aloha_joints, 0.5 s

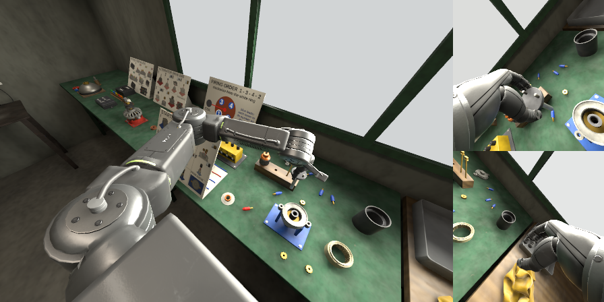R joints 120 91 -119 123 75 -57 26, 452 -360 273, -1 0 -100, 99 17 -1, 31, tips 13 17 105, 20 61 105, 5 61 105, -9 34 55, -18 32 50. L joints 79 36 -83 115 46 -80 70, 520 61 239, 1 0 -100, -99 16 -1, 44, tips 13 -11 105, 20 -68 105, 5 -68 105, -9 -35 47, -18 -35 43. Torso joints 748. Base. Camera 116 51 661, 55 45 -70, 64 -77 0
[1.375, 0.633, -1.450, 2.000, 0.810, -1.397, 1.225, 0.54, 0.013, -0.011, 0.105, 0.020, -0.068, 0.105, 0.005, -0.068, 0.105, -0.009, -0.035, 0.047, -0.018, -0.035, 0.043, 2.096, 1.591, -2.079, 2.144, 1.303, -1.000, 0.461, 0.38, 0.013, 0.017, 0.105, 0.020, 0.061, 0.105, 0.005, 0.061, 0.105, -0.009, 0.034, 0.055, -0.018, 0.032, 0.050, 0.748, 0.000, 0.000, 0.000]

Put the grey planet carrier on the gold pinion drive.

[1.586, 0.483, -1.740, 2.153, 0.833, -1.419, 1.612, 0.36, 0.015, -0.035, 0.099, 0.018, -0.055, 0.103, 0.005, -0.055, 0.102, -0.009, -0.035, 0.047, -0.018, -0.035, 0.042, 2.096, 1.590, -2.079, 2.145, 1.302, -1.001, 0.463, 0.38, 0.013, 0.018, 0.105, 0.020, 0.062, 0.105, 0.005, 0.061, 0.105, -0.009, 0.034, 0.055, -0.018, 0.032, 0.049, 0.748, 0.000, 0.000, 0.000]
